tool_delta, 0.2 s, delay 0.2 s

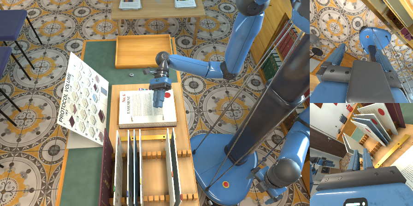R 19 869 575, -12 34 -93, -75 58 31, 14. L 416 938 227, 0 100 0, -48 0 88, 94. Base. Camera 1105, 1 83 56, 100 -1 0

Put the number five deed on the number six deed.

R523449560501483470500 L500500500 B500500500
